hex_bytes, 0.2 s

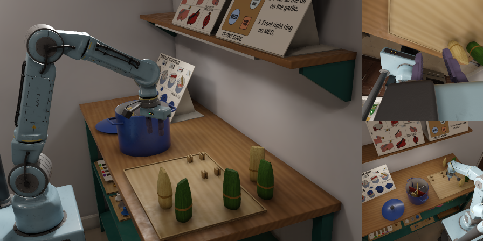R -129 506 1272, 0 100 0, 83 0 -56, 37. Camera 706, -2 35 94, 100 5 0

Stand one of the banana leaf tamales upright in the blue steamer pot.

65FA5980B80980981E7CD
